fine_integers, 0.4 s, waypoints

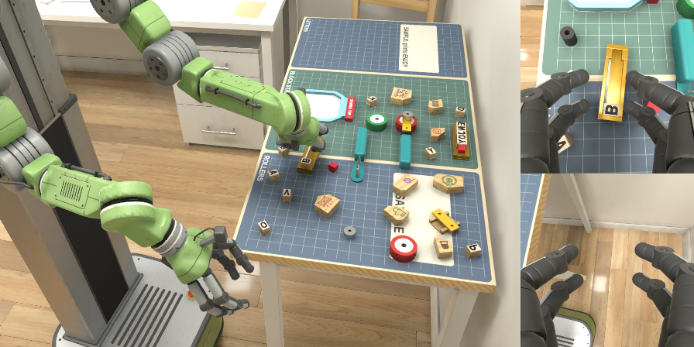R 512 -247 133, 60 14 -79, 23 -97 0, 57, tips 18 -37 146, 18 36 147, -18 36 147, -18 -36 147. L 496 236 83, -5 62 -79, 100 10 1, 37, tips 18 26 147, 18 -27 147, -18 -27 147, -18 27 147. Base. Camera 776 -738 916, -28 68 -68, 94 33 -6
51193,-24665,13289,-28790,-3420,-9919,5692,1842,-3658,14635,1842,3634,14673,-1842,3634,14673,-1842,-3599,14680,49561,23550,8297,-17360,-19156,-6094,3666,1842,2605,14678,1842,-2660,14675,-1842,-2684,14688,-1842,2682,14722,0,0,0

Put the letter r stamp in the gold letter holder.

51197,-24666,13282,-28792,-3420,-9926,5701,1842,-3724,14678,1842,3608,14683,-1842,3608,14683,-1842,-3634,14684,45846,25408,9522,-12562,-22027,-4294,3707,1842,2602,14682,1842,-2712,14649,-1842,-2680,14697,-1842,2688,14764,-5,1,0
